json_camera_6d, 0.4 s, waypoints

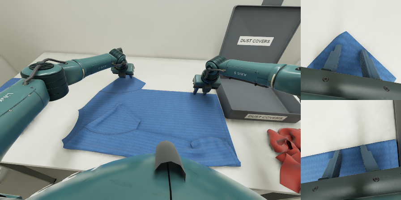R 261 -40 705, 2 46 89, 100 7 -6, 40. L -139 -143 788, 4 20 98, 99 9 -6, 40. Base. Head 6 49. Camera 1319, 0 -66 -75
{"right": {"position": [0.261, -0.040, 0.705], "rotation": [0.089, -0.887, 0.452, 0.996, 0.068, -0.062], "gripper": 0.040}, "left": {"position": [-0.139, -0.143, 0.788], "rotation": [0.095, -0.977, 0.193, 0.995, 0.086, -0.055], "gripper": 0.040}, "base": [0.000, 0.000, 0.000], "head": [0.102, 0.850]}

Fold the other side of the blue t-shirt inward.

{"right": {"position": [0.262, -0.037, 0.708], "rotation": [0.089, -0.887, 0.453, 0.996, 0.068, -0.063], "gripper": 0.040}, "left": {"position": [-0.139, -0.143, 0.792], "rotation": [0.095, -0.977, 0.193, 0.995, 0.086, -0.055], "gripper": 0.040}, "base": [0.000, 0.000, 0.000], "head": [0.102, 0.850]}
